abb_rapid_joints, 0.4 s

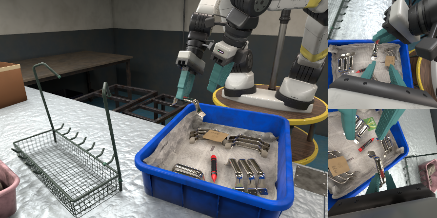R joints 3 16 5 110 -22 27 -65, 656 -176 210, 48 0 -88, 87 -15 47, 20. L joints 0 44 33 60 -9 86 -70, 644 -64 268, -18 -31 -93, -98 18 13, 45. Camera 1333 179 472, -78 -50 -37, -54 84 1
T_ROB_R: MoveAbsJ [2.7,15.6,4.8,110.0,-22.3,27.4,-65.0], vmax, fine, tool0;
T_ROB_R: g_MoveTo 20.0;
T_ROB_L: MoveAbsJ [0.0,43.9,33.4,60.4,-9.4,86.3,-70.4], vmax, fine, tool0;
T_ROB_L: g_MoveTo 45.3;

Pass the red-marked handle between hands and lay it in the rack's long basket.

T_ROB_R: MoveAbsJ [9.2,23.4,5.4,100.3,-22.2,22.3,-71.9], vmax, fine, tool0;
T_ROB_R: g_MoveTo 0.5;
T_ROB_L: MoveAbsJ [1.7,43.5,33.3,58.2,-9.2,89.4,-72.4], vmax, fine, tool0;
